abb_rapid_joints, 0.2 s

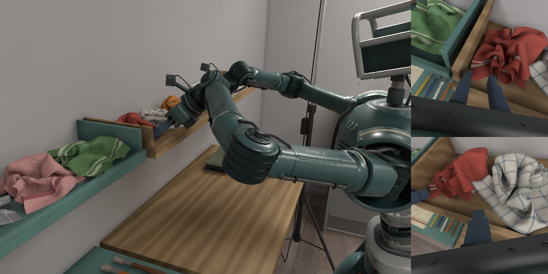R joints 102 20 -81 88 -114 65 46, 597 35 1213, 69 39 -61, 49 -87 0, 0. L joints 106 41 -86 98 -121 83 67, 608 202 1206, 75 13 -65, 17 -99 0, 28. Torso joints 426. Base. Camera 138 973 1509, 37 -87 -33, -92 -39 1
T_ROB_R: MoveAbsJ [102.1,19.6,-80.5,88.4,-114.1,64.6,45.7], vmax, fine, tool0;
T_ROB_R: g_MoveTo 0.0;
T_ROB_L: MoveAbsJ [106.1,40.7,-85.7,97.8,-120.8,83.1,66.5], vmax, fine, tool0;
T_ROB_L: g_MoveTo 28.3;
Set_torso [425.6];
Set_base [0.0,0.0,0.0];

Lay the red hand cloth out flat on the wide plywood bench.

T_ROB_L: MoveAbsJ [106.0,39.6,-85.7,95.7,-119.9,83.6,65.8], vmax, fine, tool0;
Set_base [0.0,-0.1,0.0];
